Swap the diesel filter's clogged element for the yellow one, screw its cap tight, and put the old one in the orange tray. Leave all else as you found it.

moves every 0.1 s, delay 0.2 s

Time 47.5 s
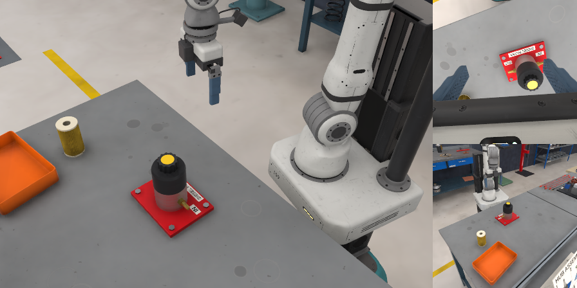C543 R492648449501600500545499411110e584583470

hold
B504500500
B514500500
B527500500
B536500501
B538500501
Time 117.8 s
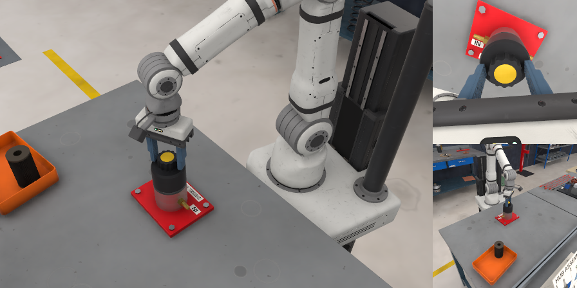C543 R474678421500600500405500530056e552583457

R500500500501441500500
R500500500501440500500
R500499500500440499500
R500499500500441499500
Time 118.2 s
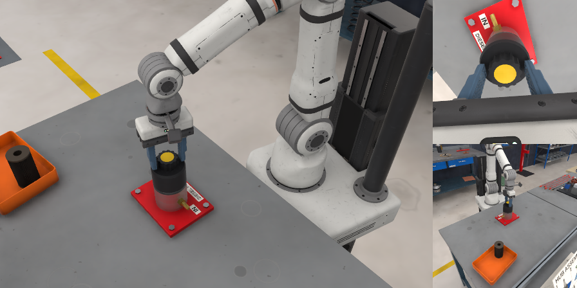C543 R474678421500600500413500450056e553583457

R500499500500441500500
R500500500501441500500
R500500500501440500500
R500500500501440500500
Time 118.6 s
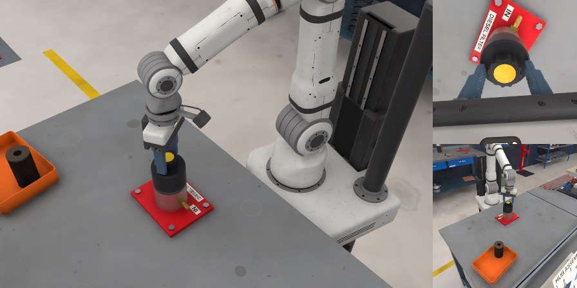C543 R474677421500600500479500402056e553583457

R500500500500441500500
R500500501500441500500
R500500500501441500500
R500500500501440500500
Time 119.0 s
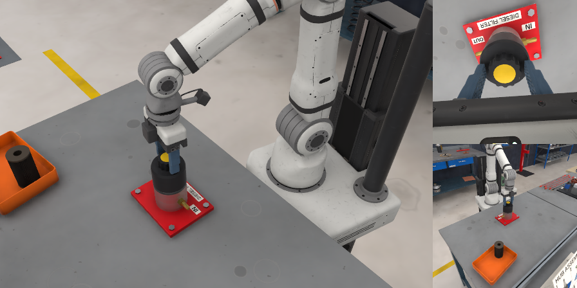C543 R474678421500600500567500426056e553583457

R500499500501440500500
R500500500501441500500
R500500500501441500500
R500500500501441499500
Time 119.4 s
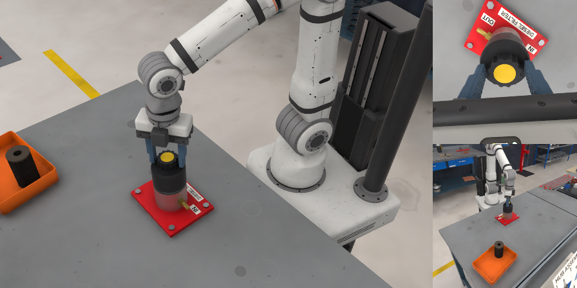C543 R474678421500600500600500500056e553583457

R500500500500440499500
R500500500500440500500
R500499500500441500500
R500499500501441500500
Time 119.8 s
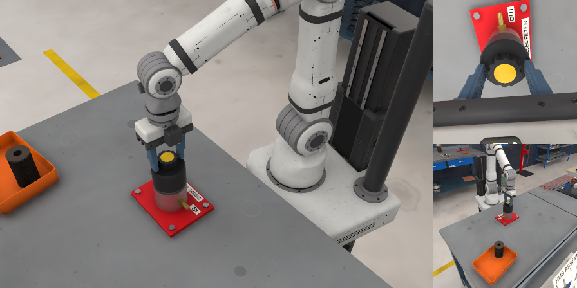C543 R474678420501600500574500567056e552583457

R500500500501442500500
R500500500500447500500
R500500500500466500500
R500500500500486500500
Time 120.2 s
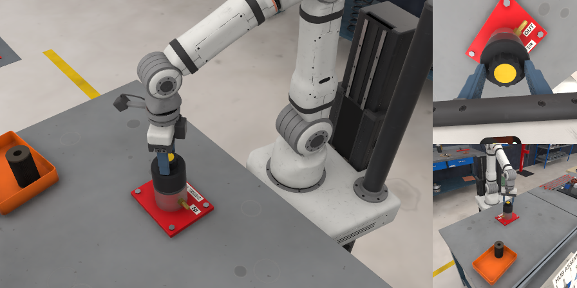C543 R474677421500600500493500600056e552583457

hold
R500500501500500500479
hold
R500500500
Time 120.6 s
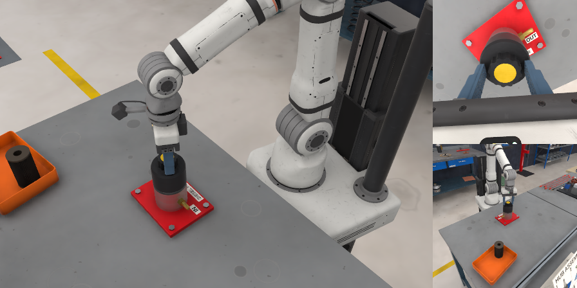C543 R474677421500600500481500598056e553583457

hold
hold
hold
R500499500500504500500
